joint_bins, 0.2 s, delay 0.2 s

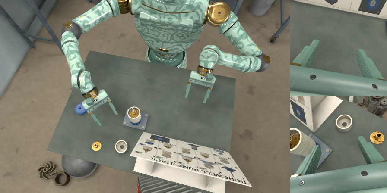R joints 106 42 -87 80 -94 57 -30, 707 -161 951, 47 55 -69, 76 -66 -1, 77. L joints 67 56 -48 143 79 -114 -79, 509 219 929, 71 -6 -70, -8 -100 0, 78. Torso joints 198. Base. Camera 926 101 1821, -38 -12 -92, -24 97 -3

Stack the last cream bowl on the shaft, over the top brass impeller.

123 109 130 101 132 126 116 178 128 128 128 128 128 128 128 181 128 128 128 128
